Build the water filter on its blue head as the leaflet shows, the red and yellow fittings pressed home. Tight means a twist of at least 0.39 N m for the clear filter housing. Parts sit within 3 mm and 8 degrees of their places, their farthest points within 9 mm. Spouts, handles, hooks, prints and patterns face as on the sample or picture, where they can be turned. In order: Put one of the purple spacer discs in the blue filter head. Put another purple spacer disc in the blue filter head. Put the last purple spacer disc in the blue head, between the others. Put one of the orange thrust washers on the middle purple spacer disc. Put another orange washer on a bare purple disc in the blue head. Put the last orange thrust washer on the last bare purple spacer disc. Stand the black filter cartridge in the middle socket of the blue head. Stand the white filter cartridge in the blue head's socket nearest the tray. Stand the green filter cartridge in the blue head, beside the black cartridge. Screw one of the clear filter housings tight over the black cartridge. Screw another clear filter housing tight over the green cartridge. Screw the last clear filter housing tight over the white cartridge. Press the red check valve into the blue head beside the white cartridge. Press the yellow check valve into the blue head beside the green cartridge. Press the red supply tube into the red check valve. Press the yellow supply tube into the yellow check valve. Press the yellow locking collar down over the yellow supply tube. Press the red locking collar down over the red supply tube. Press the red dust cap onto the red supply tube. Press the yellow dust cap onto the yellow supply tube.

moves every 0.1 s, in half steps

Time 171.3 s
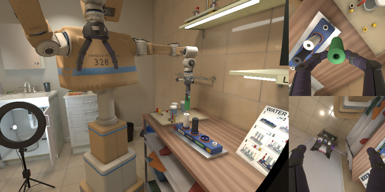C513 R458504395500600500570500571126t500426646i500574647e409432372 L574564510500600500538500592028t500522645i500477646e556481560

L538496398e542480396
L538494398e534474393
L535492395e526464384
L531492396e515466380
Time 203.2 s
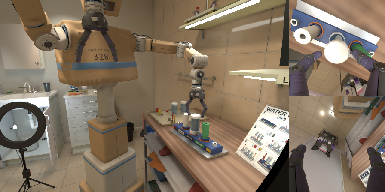C513 R458497395500600500570500571126t500426646i500574647e409425372 L573579470501600500581500441064t500541646i500460647e563483516

L497496500500386500500
L497498500500386500500
L497498500500388500500e496510498
L497498500500386500500
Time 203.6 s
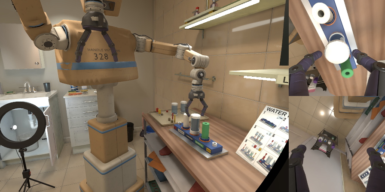C513 R458497395500600500570500571126t500426646i500574647e409425372 L574579470500600501599500516064t500541646i500460647e562486517

L497496500499384498500
L496498501500386497500e499504496
L497496503502388499500e501492492
L497496500500386500500
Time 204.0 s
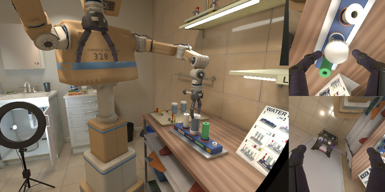C513 R458497395500600500570500571126t500426646i500574647e409425372 L573579470500600501557499582064t500541646i500460647e562487517

L497496500499388498500e499502496
L497498503499386498500e500498494
L498496501500386500500
L497496500500388500500e497502497
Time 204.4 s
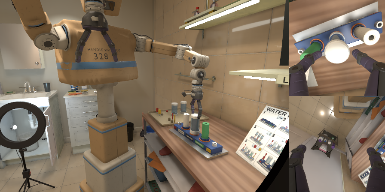C513 R458497395500600500570500571126t500426646i500574647e409425372 L574579470500600501481499598064t500541646i500460647e562487517

L496496501500386500500
L496496501499386498500e500500497
L497498503499386498500e502494493
L497498500499400498500
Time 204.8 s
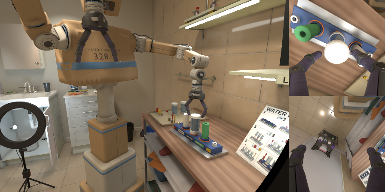C513 R458497395500600500570500571126t500426646i500574647e409425372 L574579470500600501417500555064t500541646i500460647e562487517

L497502500500430500500
L497504503500458500500
L498500501500482500500
hold
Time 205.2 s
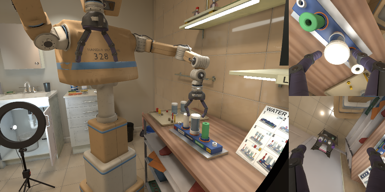C513 R458497395500600500570500571126t500426646i500574647e409425372 L574580470500600501405500531064t500541646i500460647e562488517

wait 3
Lt500495500i500505500
hold
Lt500495500i500505500
Lt500495500i500505500
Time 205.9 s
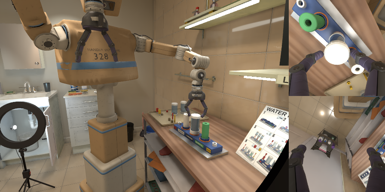C513 R458497395500600500570500571126t500426646i500574647e409425372 L574580470500600501405500532054t500536646i500465647e562488517

Lt500495500i500505500
Lt500501500i500505500
Lt500497500i500505499
Lt500492498i500512497
Lt500486497i500519495
Lt500485497i500520495
L496496501500504500500t500485497i500520495
L496496501500530500500
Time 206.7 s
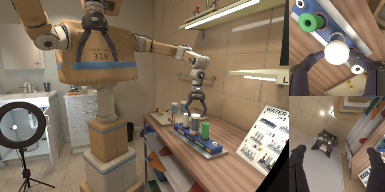C513 R458497395500600500570500571126t500426646i500574647e409425372 L573580470500600501406500534049t500533646i500467646e562488517

L496496501500560500500i500521495
L497498500500588500500
L497498500500602500500
L496496501500608500500
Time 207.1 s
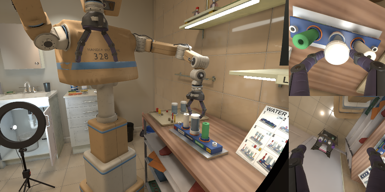C513 R458497395500600500570500571126t500426646i500574647e409425372 L573580470500600501444500583049t500533646i500467646e562487516

L496498501500608500500e502482487
L497498500500608500500
L496496501500610500500
L496498501500610500500
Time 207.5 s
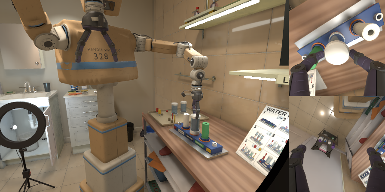C513 R458497395500600500570500571126t500426646i500574647e409425372 L573580470501600500518500598049t500533646i500467646e563483515

L496498501501610502500
L496496501501610502500
L496498501500608500500e501482483
L496498501500610500500
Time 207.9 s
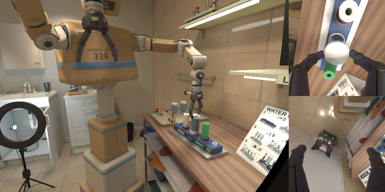C513 R458497395500600500570500571126t500426646i500574647e409425372 L573580470500600500581500558049t500533646i500467646e563480514

L496496501500610500500
L496498501500612500500
L496498501500606500500
L496498501500598500500
